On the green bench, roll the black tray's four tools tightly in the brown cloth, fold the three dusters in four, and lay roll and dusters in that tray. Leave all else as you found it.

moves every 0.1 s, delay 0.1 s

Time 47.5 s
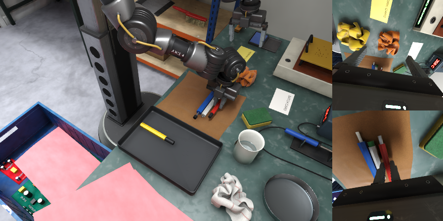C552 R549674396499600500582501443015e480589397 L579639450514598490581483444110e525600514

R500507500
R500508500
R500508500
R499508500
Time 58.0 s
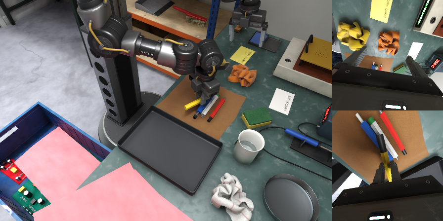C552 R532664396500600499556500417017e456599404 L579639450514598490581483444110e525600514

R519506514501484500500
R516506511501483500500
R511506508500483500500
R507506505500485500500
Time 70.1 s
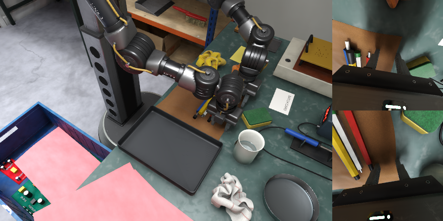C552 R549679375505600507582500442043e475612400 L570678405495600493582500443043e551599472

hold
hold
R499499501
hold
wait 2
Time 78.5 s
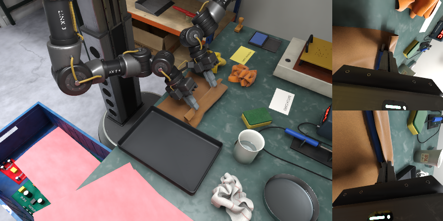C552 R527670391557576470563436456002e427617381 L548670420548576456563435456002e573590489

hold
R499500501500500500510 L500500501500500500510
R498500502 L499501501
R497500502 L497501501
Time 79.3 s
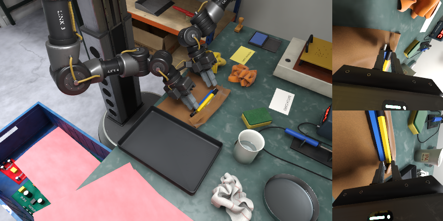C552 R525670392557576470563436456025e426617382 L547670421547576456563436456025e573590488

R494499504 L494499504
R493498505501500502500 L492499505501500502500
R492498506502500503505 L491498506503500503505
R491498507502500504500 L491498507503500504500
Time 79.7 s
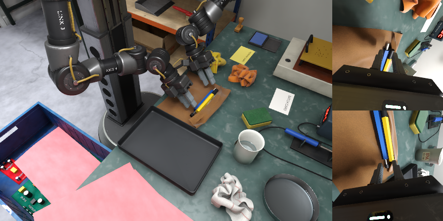C552 R522670394556578471564437455031e425617382 L544670423546578457564437455031e572592491

R490498507502500504503 L490498507502500504503
R490498507503500504500 L490498507502500504500
R489498507503500505503 L489498506503500504503
R488498508505500507500 L486498507505501507500
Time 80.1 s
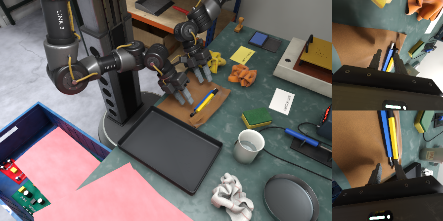C552 R518669397552582474567443453037e424617383 L539669426541582460567443453037e570597498

R487498509507500510503 L485498508507501510504
R485498510507500512500 L485498510507500511500
R485498511508500512504 L486497510507499511503
R486498510508500511500 L487497509507499511500
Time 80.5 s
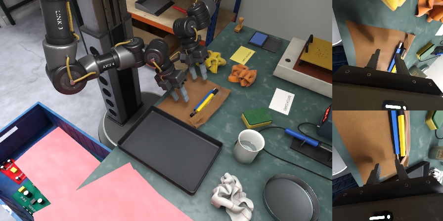C552 R512668401539591483575458448044e422617385 L533668430529591469574459447044e548613518

R486499509508500511500 L489499509508500511500
R488500507507500511500 L490500508507500510500
R489502507507501511500 L491500507507499509500
R492502506507501511500 L493500505507499509500
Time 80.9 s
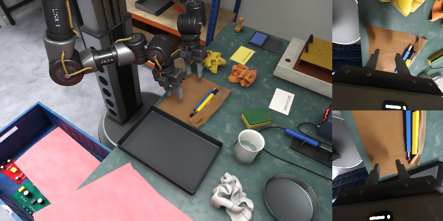C552 R507668405524597494580477444044e420620398 L528668435513597480579478443044e515621521

R492503505507500510500 L493502504507499510500
R493503504507500510500 L493502503507500510500
R494503504506500510500 L494502502507500509500
R497502503504500507500 L496501501
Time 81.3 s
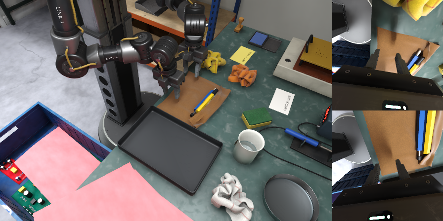C552 R503669407509599505582495442044e425621407 L525669437498599490581496442044e497621511

L499500499502499502500
R500500500
hold
hold
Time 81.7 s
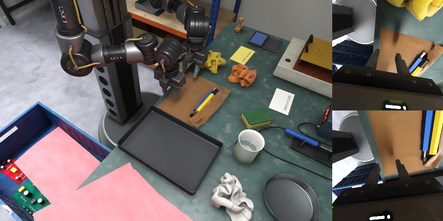C552 R503669408505600507582501442044e426621407 L524669437495600493582501442044e496620509

R509495497501500499496 L510496499500500499497
R518491495502500498493 L519492498501500499493
R522490494503500498500 L523491496
R522491493503500498496 L523492495501500499495
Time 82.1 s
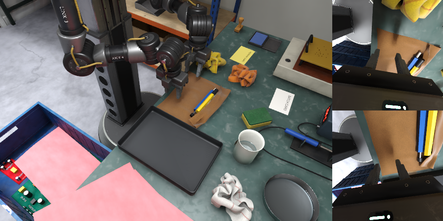C552 R508667406506599509582500443037e431621409 L529667436496600494582500442037e497620506

R522493491503500497500 L522494494
R521496490503500497500 L521496491501500499500e518500489
R520498489502500499500 L520498489e520499489
R521499487 L520500488e519499489
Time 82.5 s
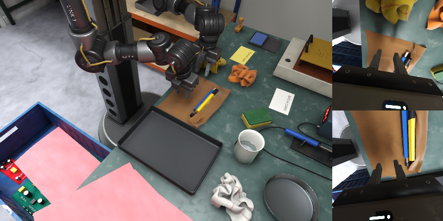C552 R516664403510599514582500443034e438621413 L538665434497600495582500442034e501620501

R521500486 L520501486e519498488
R519500487500500500497 L519500486500500499497e519498489
R511500492500500500497 L512500492e513499495
L504500498500500500500e507500501
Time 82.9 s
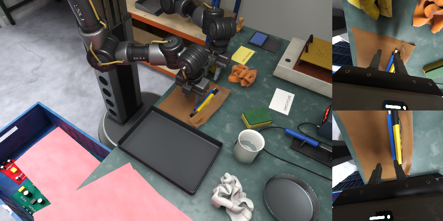C552 R525664397509598515582501443033e449620412 L547665427497600496582500442031e511619496

R500500500 L500500500e505501504
R507500495 L506500496e509499498
R516501489 L516502490
R522502485 L522504484
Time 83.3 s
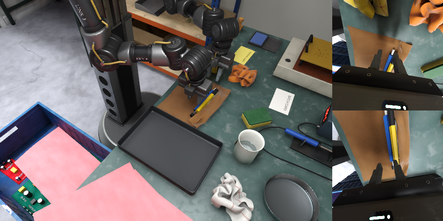C552 R527664395510598514582500443031e453619412 L549665426497600496582500442031e514618495

R522503485 L522506484
R515502490 L515504490
hold
hold
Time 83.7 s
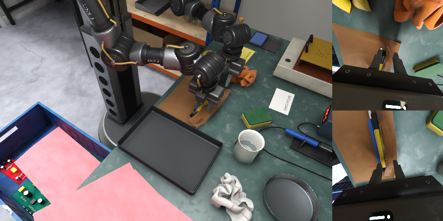C552 R535666390509598515582501443031e460618411 L557667420497600496582500442031e519617489

hold
hold
hold
hold
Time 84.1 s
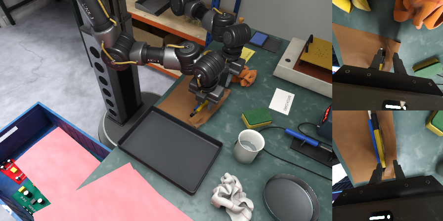C552 R535665390510598514582501443031e460618411 L556667421497600496582500442031e519617490

L503505503501500499500
L506511506503500498500
L506514506503500498500
L505513504502500498500
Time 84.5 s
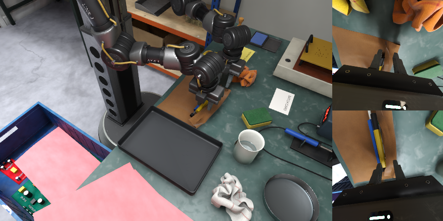C552 R535665390510598514582500443031e460618411 L558670422499600498582500442031e521617491

L502511502
L500510501
L500510500
L500510500
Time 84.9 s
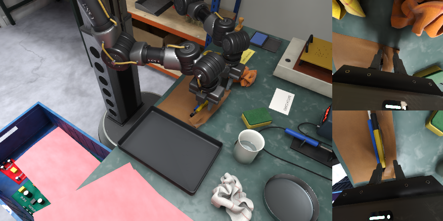C552 R535665390510598514582500443031e460618411 L559674423500600500582500442031e522617492

L500508500
L500507500
L500504500
hold
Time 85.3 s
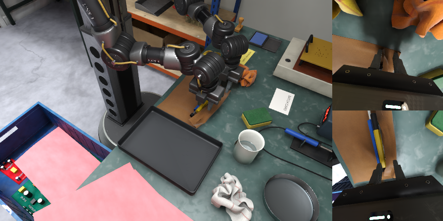C552 R535665390510598514582501443031e460618411 L559678423500600500582500442031e523617492

hold
L500500501501500500495
L499500501
L499500501500500500493
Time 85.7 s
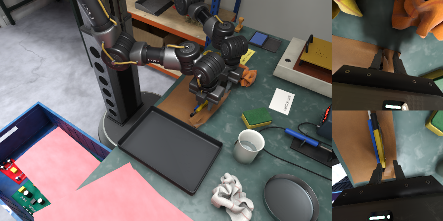C552 R535665390510598514582500443031e460618411 L559679423500600500582500442026e523617491

L498500501500500500493
hold
L499500501500500500493
L499500501
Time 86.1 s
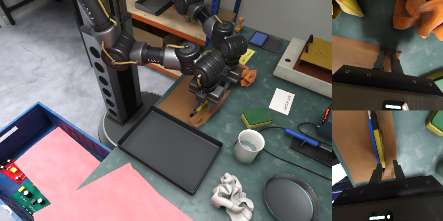C552 R535665390510598514582500443031e460618411 L558679423500600500582500442012e523617492

L498500501500500500496
hold
L499500501500500500497
L499500501
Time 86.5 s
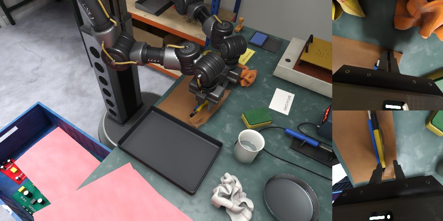C552 R535665390510598514582500443031e460618411 L558678424500600500582500442002e522617492

L498501501
hold
L499501501500500500497
hold
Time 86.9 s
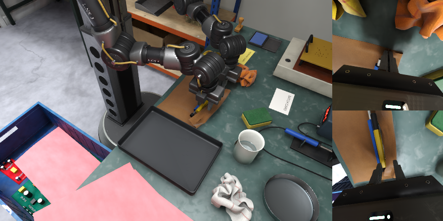C552 R535665390510598514582500443031e460618411 L558678424500600500582500442002e522617493

hold
L500500500500500501504
hold
L499501500
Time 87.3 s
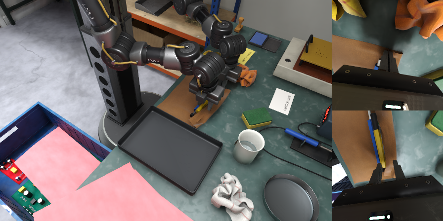C552 R535665390510598514582500443031e460618411 L558678424500600500582500442002e522617493

hold
hold
L501494499
L502488498
L502486498
